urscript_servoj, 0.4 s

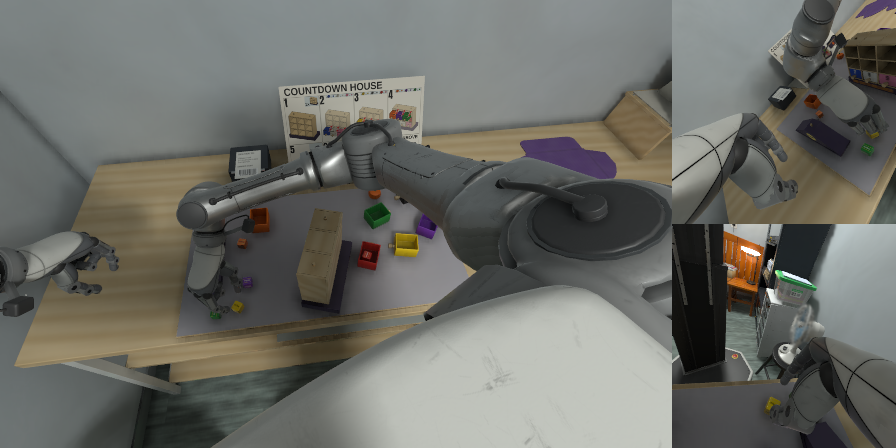R joints 57 26 -75 89 100 -68 -56, 469 15 76, -20 -14 -97, -55 84 0, 19, tips 15 26 134, 17 75 135, 7 47 80, -11 43 71. L joints 69 69 -98 122 41 -28 46, 573 190 212, 0 0 -100, -67 74 0, 17, tips 15 -27 134, 16 -74 135, 7 -47 80, -11 -44 71. Torso joints 870. Base. Head -33 55. Camera 117 -38 758, 47 -32 -82, -55 -84 0
servoj([0.9948, 0.4509, -1.3173, 1.5488, 1.7524, -1.1915, -0.9689]) # right
rq_move(209) # right
set_thumb([0.015, 0.026, 0.134]) # right
set_index([0.017, 0.075, 0.135]) # right
set_middle([0.007, 0.047, 0.080]) # right
set_ring([-0.011, 0.043, 0.071]) # right
servoj([1.2102, 1.2115, -1.7169, 2.1250, 0.7193, -0.4969, 0.8021]) # left
rq_move(213) # left
set_thumb([0.015, -0.027, 0.134]) # left
set_index([0.016, -0.074, 0.135]) # left
set_middle([0.007, -0.047, 0.080]) # left
set_ring([-0.011, -0.044, 0.071]) # left
set_torso([0.870])
set_base([0.000, 0.000, 0.0000])
set_head([-0.5818, 0.9617])

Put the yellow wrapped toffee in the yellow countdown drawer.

servoj([0.9825, 0.4308, -1.3233, 1.5113, 1.7465, -1.1933, -0.9991]) # right
rq_move(208) # right
set_thumb([0.015, 0.027, 0.134]) # right
set_ring([-0.011, 0.043, 0.070]) # right
rq_move(215) # left
set_middle([0.007, -0.046, 0.079]) # left
set_base([0.000, 0.000, 0.0003])
